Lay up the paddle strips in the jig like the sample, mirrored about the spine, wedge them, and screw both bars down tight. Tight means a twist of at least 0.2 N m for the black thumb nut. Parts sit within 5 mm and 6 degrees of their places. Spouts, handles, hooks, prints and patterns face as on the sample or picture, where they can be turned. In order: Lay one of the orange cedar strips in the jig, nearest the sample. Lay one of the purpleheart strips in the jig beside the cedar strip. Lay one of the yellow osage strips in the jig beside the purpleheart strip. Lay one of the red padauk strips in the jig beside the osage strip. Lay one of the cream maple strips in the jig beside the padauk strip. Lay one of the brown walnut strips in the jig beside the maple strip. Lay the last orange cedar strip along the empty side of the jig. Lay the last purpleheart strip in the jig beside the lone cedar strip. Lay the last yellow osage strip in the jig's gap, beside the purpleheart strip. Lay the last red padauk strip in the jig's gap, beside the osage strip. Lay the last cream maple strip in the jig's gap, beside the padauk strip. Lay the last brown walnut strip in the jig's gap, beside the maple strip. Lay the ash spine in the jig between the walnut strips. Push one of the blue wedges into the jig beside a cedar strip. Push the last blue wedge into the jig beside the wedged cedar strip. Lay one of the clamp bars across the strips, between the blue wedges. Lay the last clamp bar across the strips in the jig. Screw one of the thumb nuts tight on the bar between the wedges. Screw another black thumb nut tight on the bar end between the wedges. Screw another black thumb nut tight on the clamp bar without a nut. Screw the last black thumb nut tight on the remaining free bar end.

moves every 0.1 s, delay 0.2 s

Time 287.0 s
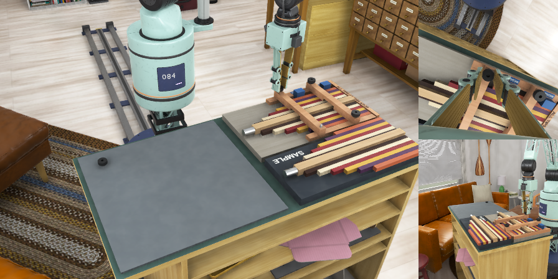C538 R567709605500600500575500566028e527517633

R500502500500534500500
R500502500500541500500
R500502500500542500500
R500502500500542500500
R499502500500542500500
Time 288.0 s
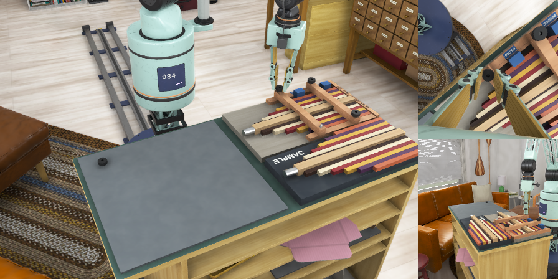C538 R567709605500600500590500456028e527517633

R498501500500542500500
R498501500500542500500
R498501500500542500500
R498501501500543501500
R498501501500542501500
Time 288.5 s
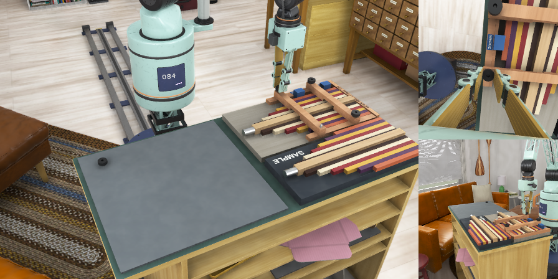C538 R567709604500600500533500406028e527517633

R498501501500542500500
R498501501500542500500
R498501501500543501500
R498501501501542501500
R498501501501542500500
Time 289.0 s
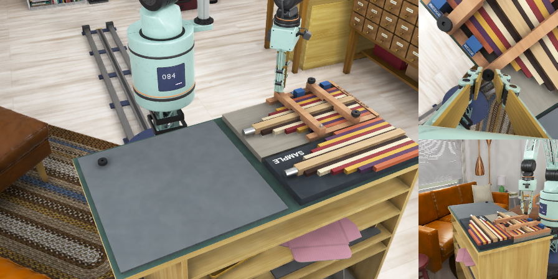C538 R567709604501600500457500410028e527517633

R498501502500542500500
R499500502500542501500
R499500502501542501500
R499500501501542500500
R499500501501543500500
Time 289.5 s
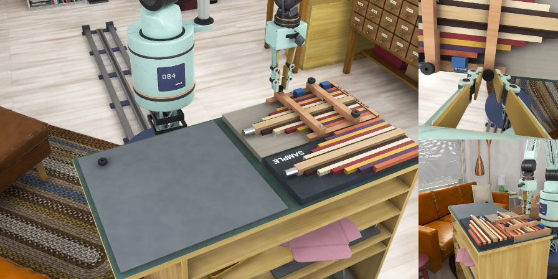C538 R567709604500600499406500466028e527517634

R499500502501543500500
R499500502501542500500
R499500502500542500500
R500500502500542500500
R500500502501542500500
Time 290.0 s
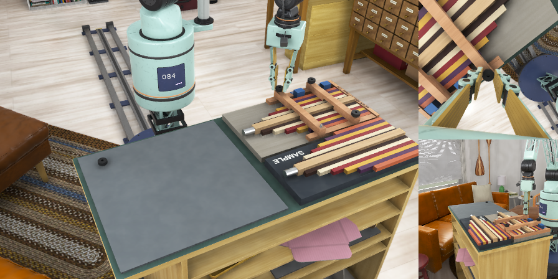C538 R567709604500600500410500543028e527517633

R500500501501542499500
R500500501500542499500
R500500501500542500500
R500500501500542500500
R500500501500542499500
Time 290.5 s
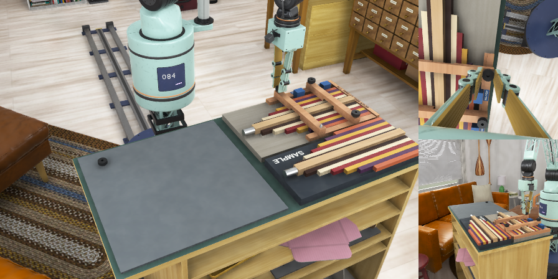C538 R567709604500600500466500594028e527517633

R500499501500542500500
R500499501500532500510
R500499500500515500507
R500499500500493500500
R501500500500473500500
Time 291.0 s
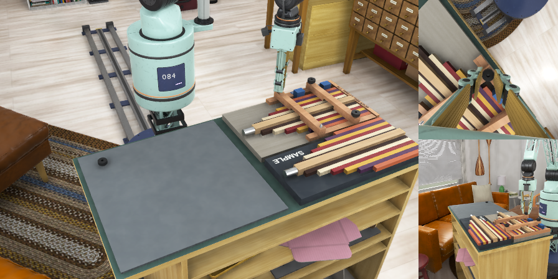C538 R567709605500600500537500593028e527517633

R500500500501462500500
R500500500501459500500
R500500500500459500500
R500500500500459500500
R500500500500459500500
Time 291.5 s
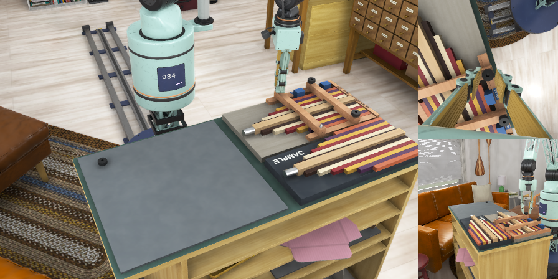C538 R567709604500600500492500600035e527517633

R500500500500458500500
R500500501500459500500
R500500500500459500500
R500500500500459500500
R500500500500459500500
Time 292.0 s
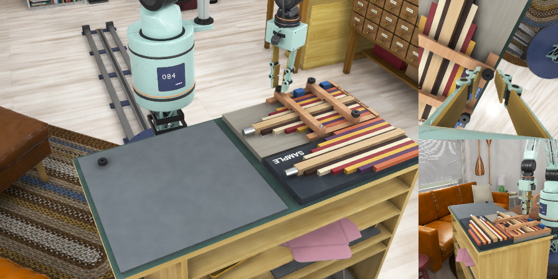C538 R567709605500600500425500566035e527517633

R500500500500459500500
R500500500500459500500
R500500500500459500500
R500500500500459500500
R500500500500459500500
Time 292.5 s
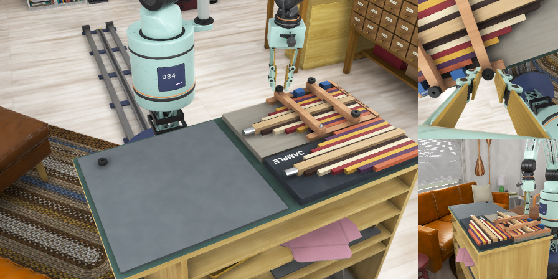C538 R567709605500600500400500494035e527517633

R500500500500459500500
R500500500500459500500
R500500500500459500500
R500500500500459500500
R500500500500459500500
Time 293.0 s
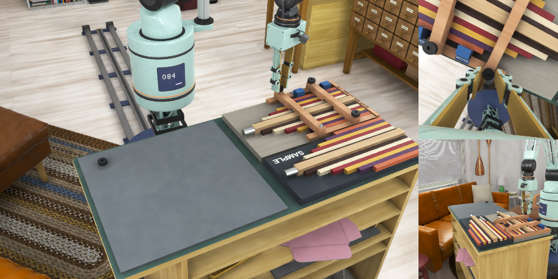C538 R567709605500600500432500426035e527517633

R500500500500459500500
R500500500500459500500
R500500499500459500500
R500500499500459500500
R500500500500459500500
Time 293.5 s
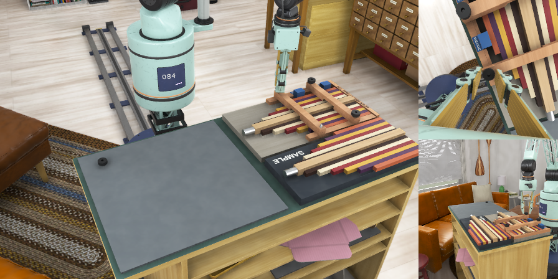C538 R567709605500600500503500400035e527517633

R500500501500459500500
R500500500500459500500
R500500500500459500500
R500500500500459500500
R500500500500459500500
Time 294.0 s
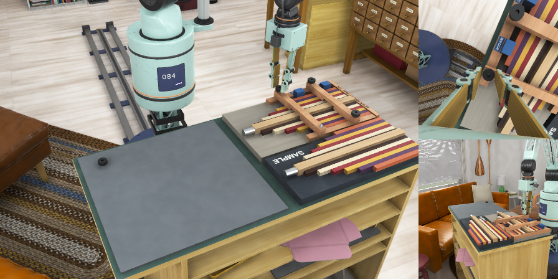C538 R567709605500600500572500431035e527517633

R500500500500459500500
R500500500500459500500
R500500500500459500500
R500500500500459500500
R500500500500459500500
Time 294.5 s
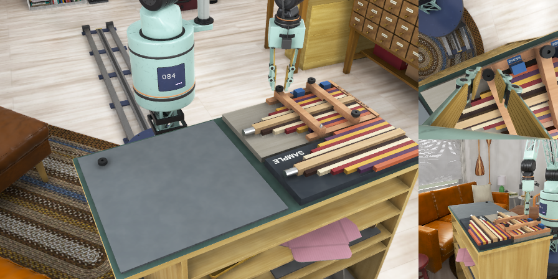C538 R567709605500600500600500501035e527517633

R500500500500460500482
R500500500500471500500
R500500500500486500500
hold
hold
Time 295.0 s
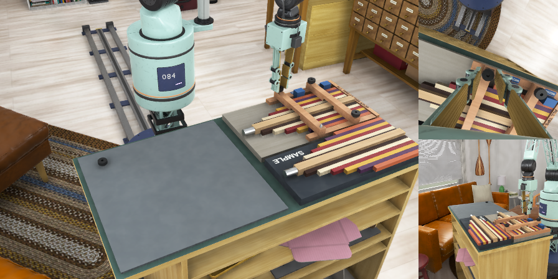C538 R567709605500600500575500566035e527517633

hold
hold
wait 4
R500500500500517500500
R500500500500533500500
R500500500500540500500
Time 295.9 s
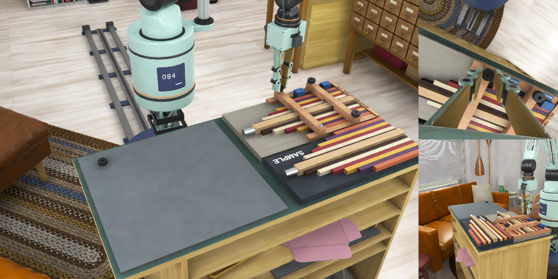C538 R567709605500600500573500568028e527517633

R500500500500540500500
R499500500500540500500
R499500500500540500500
R499500500500540500500
R499500500500540500500
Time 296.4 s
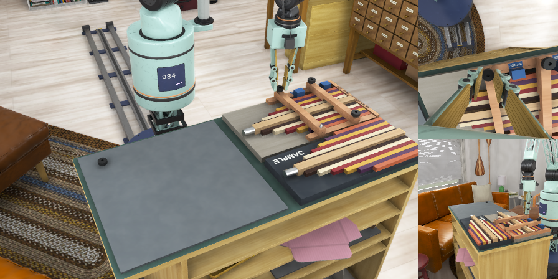C538 R567709605500600500600500505028e527517633

R499500500500540500500
R499500500500540500500
R499500500500540500500
R499500500500541500500
R498500500500540500500
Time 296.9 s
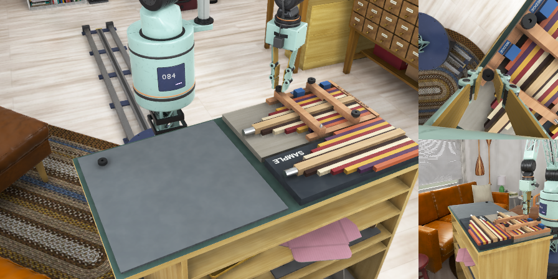C538 R567709605500600500576500436028e527517633

R498500500500540501500
R498500500500540501500
R498500501500540501500
R498500501500540500500
R498500501500540501500
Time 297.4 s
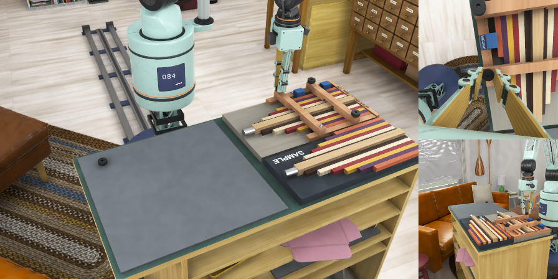C538 R567709604500600500511500401028e527517633

R498500501500540501500
R498500501500540501500
R498500501500540500500
R499500501500540500500
R499500501500540501500
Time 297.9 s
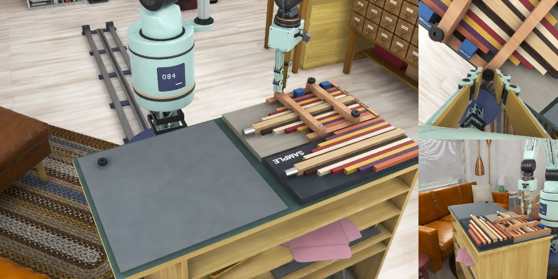C538 R567709604500600500440500420028e527517633

R499500501501540501500
R499500501501540500500
R499500501500540500500
R499500502500540500500
R499500502500540500500
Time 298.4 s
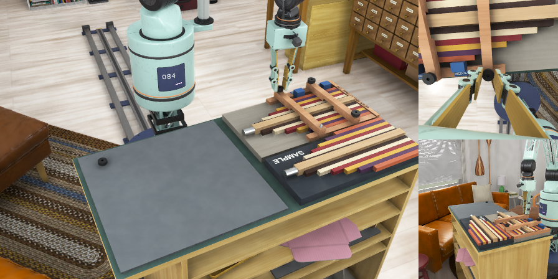C538 R567709604500600500401500483028e527517633

R499500501501540500500
R499500501501540500500
R500500501500540500500
R500500501500540500500
R500500501500540500500
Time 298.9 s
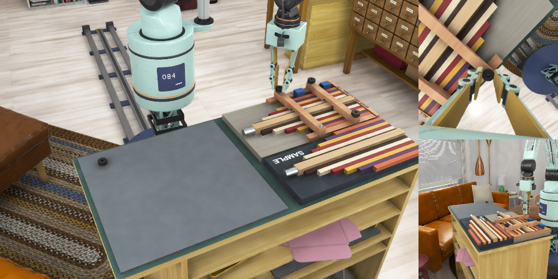C538 R567709604500600500416500555028e527517633

R500500501501540499500
R500500501500540500500
R500500501500540500500
R500500501500540500500
R500500501500539500500
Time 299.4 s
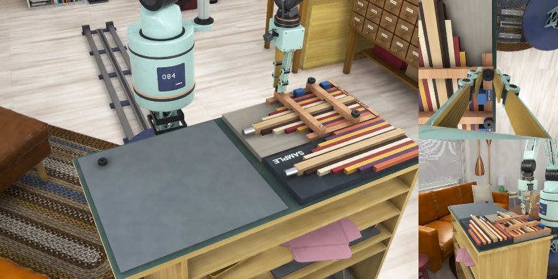C538 R567709604500600500477500597028e527517633

R500500501500537500510
R500500500500522500507
R500500500500504500500
R500500500500482500500
R500500500500466500500
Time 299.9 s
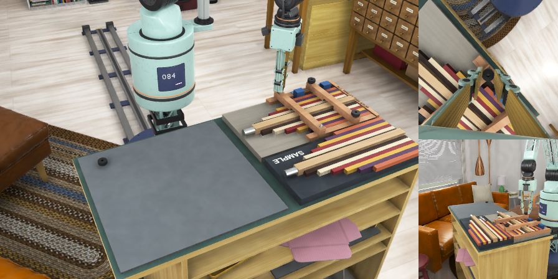C538 R567709605500600500541500591030e527517633

R500500500500459500500
R500500500500459500500
R500500500500459500500
R500500500500458500500
R500500500500459500500
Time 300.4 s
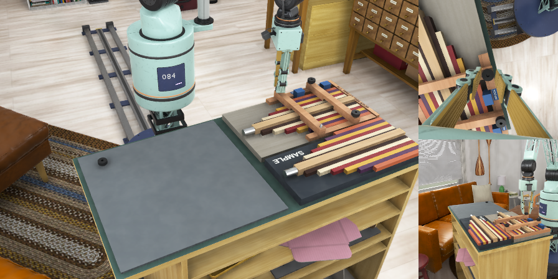C538 R567709605500600500486500599035e527517633

R500500500500459500500
R500500500500459500500
R500500500500459500500
R500500500500459500500
R500500500500459500500
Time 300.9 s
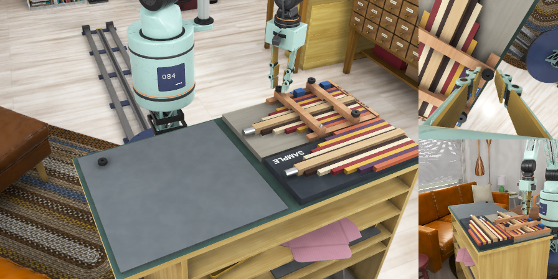C538 R567709605500600500420500560035e527517633

R500500500500459500500
R500500500500459500500
R500500500500459500500
R500500500500459500500
R500500500500459501500
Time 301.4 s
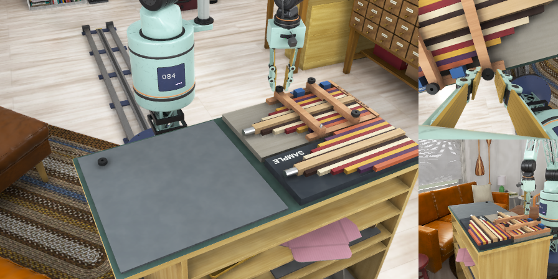C538 R567709605500600500401500488035e527517633

R500500500500459501500
R500500500500459500500
R500500500500459500500
R500500500500459500500
R500500500500459500500
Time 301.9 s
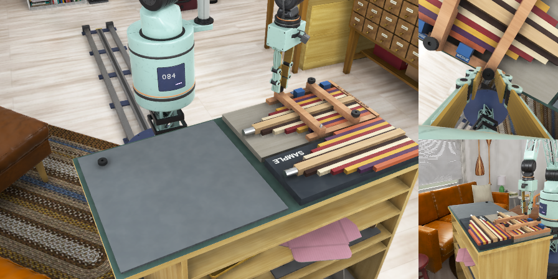C538 R567709605500600500438500422035e527517633

R500500500500460500500
R500500500500459500500
R500500500500459500500
R500500500500459500500
R500500500500459500500
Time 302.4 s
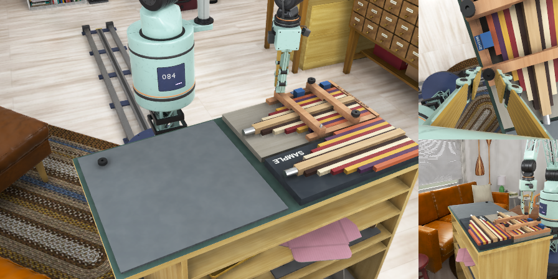C538 R567709605500600500510500401035e527517633

R500500500500459500500
R500500500500459500500
R500500500500459500500
R500500500500459500500
R500500500500459500500
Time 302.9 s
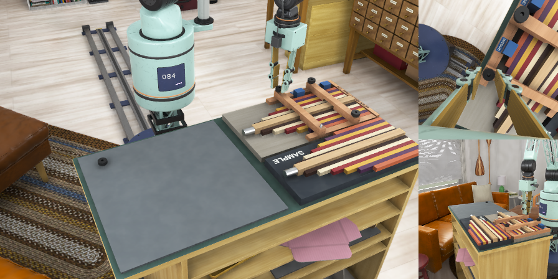C538 R567709605500600500577500436035e527517633

R500500500500459500500
R500500500500459500500
R500500500500459500500
R500500500500459500500
R500500500500459500500
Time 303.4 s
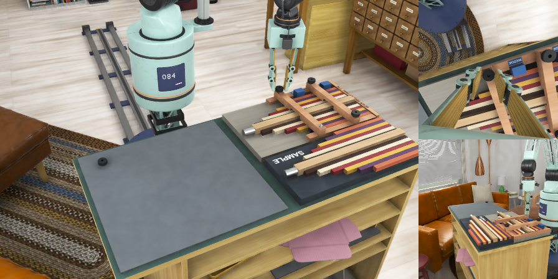C538 R567709605500600500600500508035e527517633

R500500500500464500482
R500500500500479500500
R500500500500492500500
hold
hold
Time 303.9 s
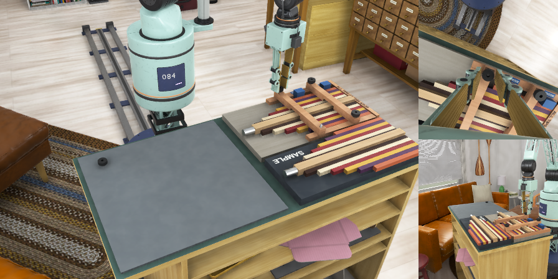C538 R567709605500600500575500566033e527517633

hold
hold
R500500500500517500500
R500500500500534500500
R500500500500540500500
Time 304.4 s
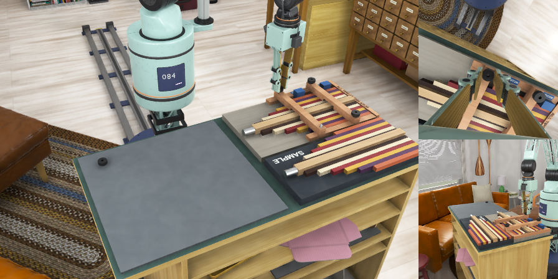C538 R567709605500600500575500566028e527517633

R500500500500540500500
R500500499500540500500
R500500499500541500500
R499500499500541500500
R499500500500540500500
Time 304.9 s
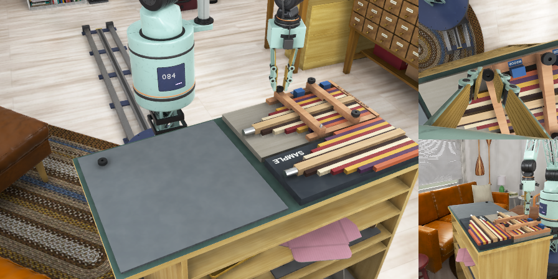C538 R567709605500600500600500497028e527517633

R499500500500540500500
R499500500500540500500
R499500499500533500500
R498500500500522500500
R498500500500515500500
